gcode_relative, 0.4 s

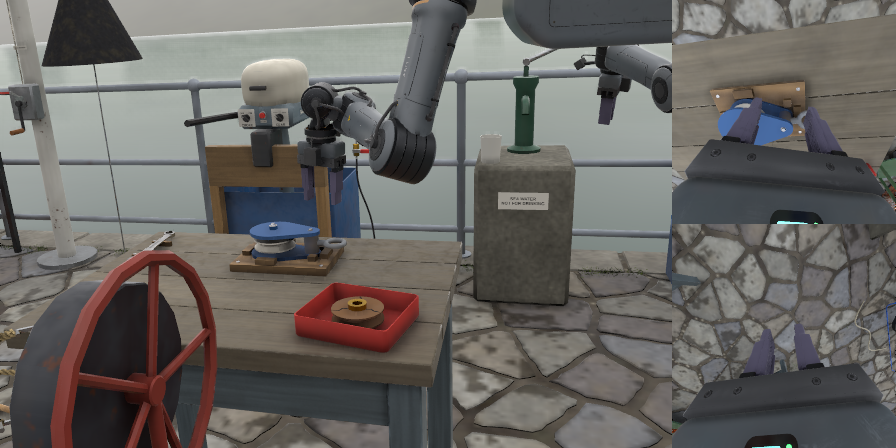R 635 -211 211, 21 2 -98, 88 -45 18, 30. L 226 513 132, 2 4 -100, -46 -89 -4, 60. Base. Camera -1148 354 507, 95 9 -30, 8 -100 -6

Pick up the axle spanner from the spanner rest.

T2 G91 G1 X-38.9 Y79.8 Z0.3 A0.8 B-1.2 C15.0 S60.3
